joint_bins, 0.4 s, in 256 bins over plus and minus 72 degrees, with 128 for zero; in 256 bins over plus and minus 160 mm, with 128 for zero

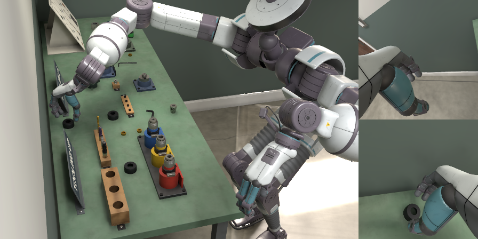R joints 141 42 -110 89 -115 89 -76, 890 -314 875, 0 0 -100, 55 -84 0, 60, tips 21 18 153, 34 98 155, 9 99 154. L joints 142 86 -84 114 73 -83 44, 661 530 1035, 0 1 -100, -95 -31 0, 62, tips 21 -17 154, 34 -99 155, 9 -99 155. Torso joints 275. Camera 1293 1104 1851, -45 -69 -57, -85 53 4

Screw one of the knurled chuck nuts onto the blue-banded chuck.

128 128 128 127 128 128 128 129 128 129 128 128 128 128 128 128 128 128 128 128 128 128 128 128 134 128 128 128 128 128 128 128 128 128 128
